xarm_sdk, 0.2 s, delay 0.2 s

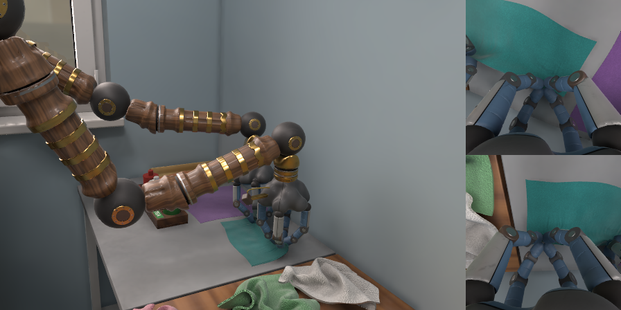R 676 -398 816, 4 3 -100, 85 53 5, 8, tips 0 -15 175, 13 -2 174, -1 12 174, -12 0 173. L 736 -246 802, -10 -26 -96, -70 70 -12, 7, tips 0 15 175, 13 0 173, 0 -12 173, -13 0 173. Base. Camera -47 -1023 1341, 63 72 -30, 76 -65 3
right.set_servo_cartesian([676.1, -398.4, 816.4, 177.1, 0.1, 121.7])
right.set_gripper_position(36)
right.move_thumb(0.0, -15.4, 174.5)
right.move_index(12.6, -1.7, 174.3)
right.move_middle(-1.1, 12.4, 174.1)
right.move_ring(-11.5, 0.3, 173.5)
left.set_servo_cartesian([736.4, -246.4, 801.6, -173.1, -14.9, -136.9])
left.set_gripper_position(32)
left.move_thumb(0.0, 15.0, 174.7)
left.move_index(12.7, 0.4, 173.1)
left.move_middle(0.0, -12.1, 173.2)
left.move_ring(-12.7, 0.0, 173.1)
base.move(0.0, 0.0, 0.0)

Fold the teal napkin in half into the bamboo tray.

right.set_servo_cartesian([676.0, -398.4, 816.4, 177.1, 0.1, 121.7])
right.set_gripper_position(0)
right.move_thumb(0.0, -13.9, 173.7)
right.move_index(8.2, 0.3, 171.0)
right.move_middle(0.2, 8.2, 171.0)
right.move_ring(-8.3, 0.1, 170.9)
left.set_servo_cartesian([735.7, -242.9, 800.0, -173.6, -14.3, -136.8])
left.set_gripper_position(0)
left.move_thumb(0.0, 13.3, 174.1)
left.move_index(9.6, 0.3, 171.3)
left.move_middle(0.0, -9.0, 171.6)
left.move_ring(-8.5, -0.1, 171.9)
base.move(-0.1, 0.0, 0.0)
